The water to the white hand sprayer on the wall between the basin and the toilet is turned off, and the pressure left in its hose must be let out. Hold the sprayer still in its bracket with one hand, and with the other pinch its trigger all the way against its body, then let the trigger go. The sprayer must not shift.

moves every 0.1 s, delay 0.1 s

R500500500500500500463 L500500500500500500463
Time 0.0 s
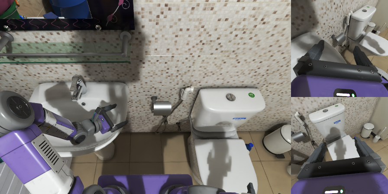C556 R620685265534545582593496464094e608587239 L471679347566543561560518422094e420582292

R498501505501499500500 L504501502501501501500
R494503513503498500500 L510502505502501502500
R489507524505496500500 L519502509503502504500
R484511535507494499500 L528503513504504506500
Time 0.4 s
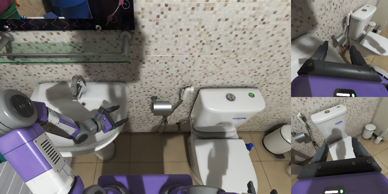C556 R619686269532543585594497466068e610589239 L474679348566544561559521422062e421582294

R480513543508493499500 L534504516505505506500
R478514546509492499500 L536504517506504507500
R477514546510491499500 L537503517506504508500
R477515544510492499500 L538502516506505508500
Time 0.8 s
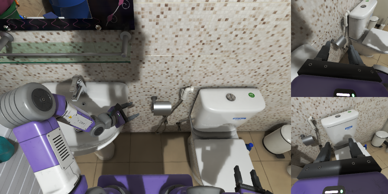C556 R610692287523531592597500476057e618601243 L489681355566545560550533420057e430584301

R476516544510492500500 L538502516507505507500
R475516544509492500500 L538502517507505507500
R475515544509492499500 L538502517506505508500
R476515544510492499500 L538502516506505508500
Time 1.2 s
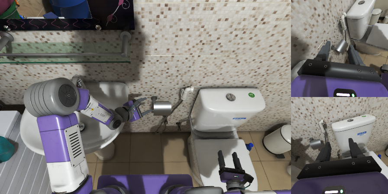C556 R599699307511516598599502489057e624619252 L506682363565547559539546420057e443586308

R477516544510491499500 L537502516506505507500
R476516544509491499500 L537503517506504507500
R476515544508492499500 L537504517506504508500
R477514544507493500500 L537504517507505508500
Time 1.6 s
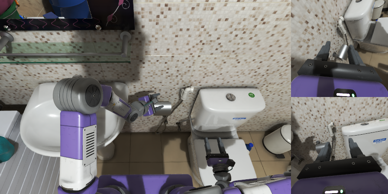C556 R588706327498501600600501502057e625637264 L523683370564549559528557423057e458588311

R479514545505496500500 L536504518507505507500
R480515545 L536505518506505507500
R481514546 L536506518506505507500e529514503
R483513547500500500500 L536506519506505508500e529516503
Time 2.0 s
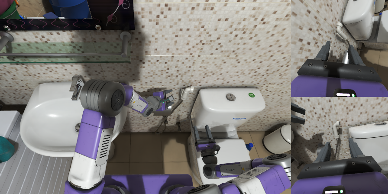C556 R579712347493495600600500507057e620650276 L540685378563551559514567427057e473592313

R484512548 L535508519506504508500
R485511548 L534509520507504507500e534521499
R487509547 L532511520506505507500e532525499
R488506546 L530511520506505507500e526527501
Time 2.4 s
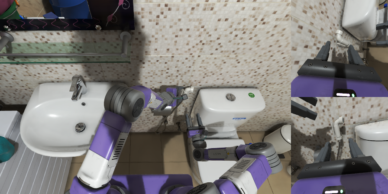C556 R571717369493494600600500507057e612657289 L555689387561552559501575433057e487601314

R491504540 L525510518505504506500
R494502532 L519509514504503504500
R497501520 L511506509503501503500
R499500510 L506503505
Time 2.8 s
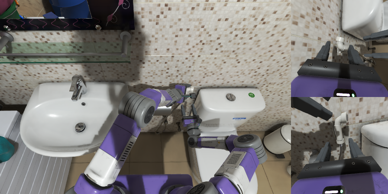C556 R568719385493494600600500507057e605660298 L566693394560553559491579439057e495612315

R500501504
hold
hold
L500500500
hold
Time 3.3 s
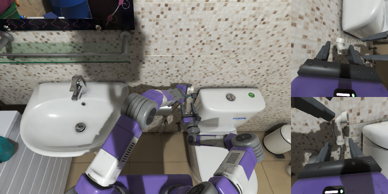C556 R568719387493495600600500507057e604661299 L566694395560553560491579439057e497614315

L503503502500501500500
L506507505
L510511509500501500500
L513512511
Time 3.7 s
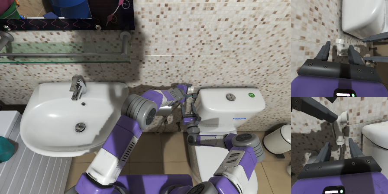C556 R568719387493495600600500507057e604661299 L568696397560553559490579439057e497617316

L514513511500501500500
L515513511
L512512511
L510510510
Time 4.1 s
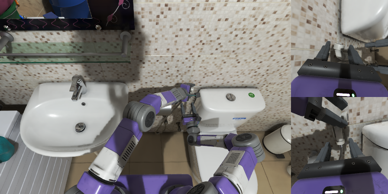C556 R568719387493495600600500507057e604661299 L575701402561553559489579439057e496630319

L506506508
L502503505
L502501502
hold
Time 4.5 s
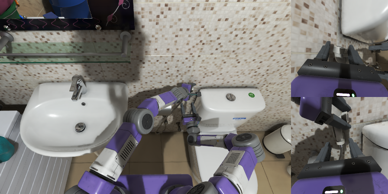C556 R568719387493495600600500507057e604661299 L577704405561553559489579440057e495642319

hold
L500499500
hold
L500499500500500500494
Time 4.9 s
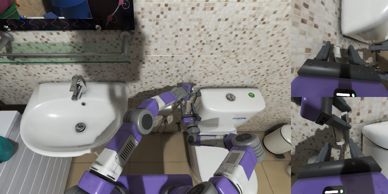C556 R568719387493495600600500507057e604661299 L577704405561553559489579440057e495643319

R499499504
R498499509
R498499515
R497499519 L501500500500500500494
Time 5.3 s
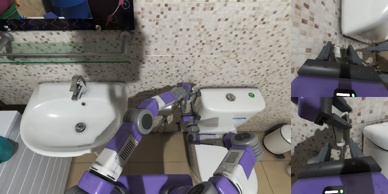C556 R567719390493495600600500507057e603661300 L577704405561553559489579440051e495643319

R497498521
R497498521500501500500 L500500500500500500494
R498499521
R498499520 L500500500500500500494
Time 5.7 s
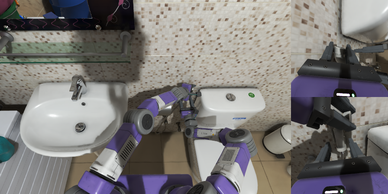C556 R566718399494494600600500506057e599662304 L577704405561553559489579440040e495643319

R499499517 L500500500
R499499513 L500500500500500500494
R499500508
R499500504 L500500500500500500494
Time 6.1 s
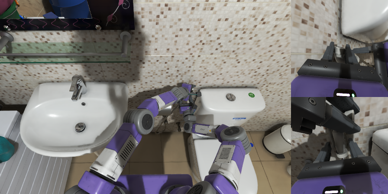C556 R565718406494494600600500506057e595663307 L577704405561553559489579440035e495643319

R500500502
hold
hold
R500500500499500499460
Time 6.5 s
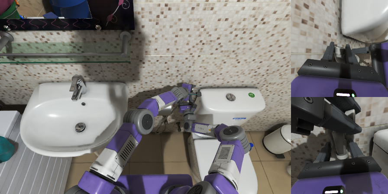C556 R565718407494494600600500506057e594663308 L577704405561553559489579440035e495643319

R500500500499500499460
R500500500500500500460
hold
R501500500500500500460
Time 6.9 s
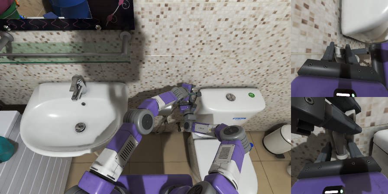C556 R565718407494495600600500506046e594662308 L577704405561553559489579440035e495643319

R501500500500500500461
hold
hold
hold
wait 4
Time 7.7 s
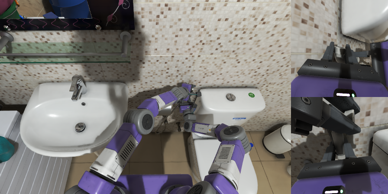C556 R566718407494495600600500506030e594663308 L577704405561554559489579440035e495643319

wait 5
R499500500500500500527
hold
hold
hold
R501500500
hold
hold
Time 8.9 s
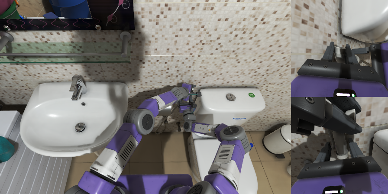C556 R565718407494495600600500506057e594663308 L577704405561553559489579440035e495643319

hold
L500500500500500500522
hold
hold
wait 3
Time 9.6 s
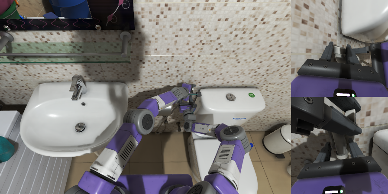C556 R565718407494495600600500506057e594663308 L577704405561553559489579440048e495643319

R500500498 L499499499
R500500492 L496495494
R501501483 L491490488500501500500
R502501472 L482482483
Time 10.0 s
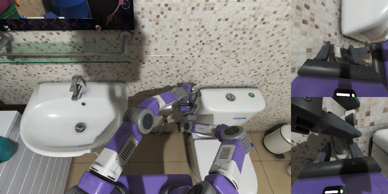C556 R565718405494495600600500506057e595662307 L577703403561553559489579440057e496639319

R503501463 L475476479
R503502458 L471470477e497440486
R502503457 L473469475e491446485
R502502460 L476471476e489454485
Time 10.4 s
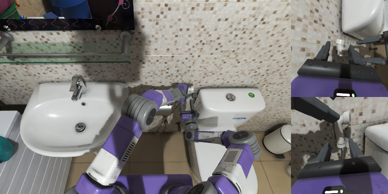C556 R567719390494496600600500506057e602661301 L567693395562553558489579440057e496613315

R502502466 L480476479500500500500e489464487
R501501478 L488485486e492478492
R501501489 L495493493e495489496
R500500496 L499498498
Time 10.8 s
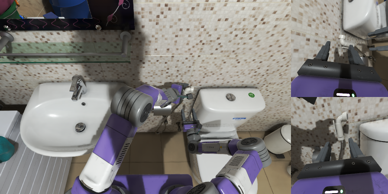C556 R567719375494495600600500506057e608661295 L558682387561552559490579440057e492597309

hold
L500500499
hold
hold
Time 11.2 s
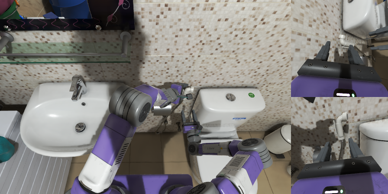C556 R567719374494495600600500506057e608661294 L557681386561553559489579440057e492596309

hold
hold
hold
hold
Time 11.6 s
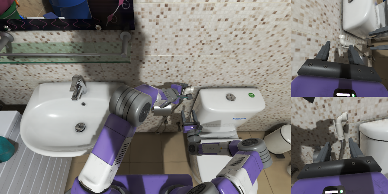C556 R567719374494495600600500506057e608661294 L557681386562553559489579440057e492596309

hold
hold
hold
hold
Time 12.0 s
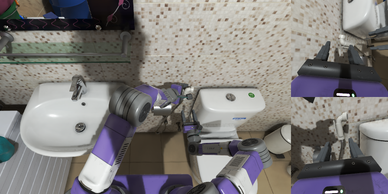C556 R567719374494495600600500506057e608661294 L557682386562553559489579440057e492596309

done
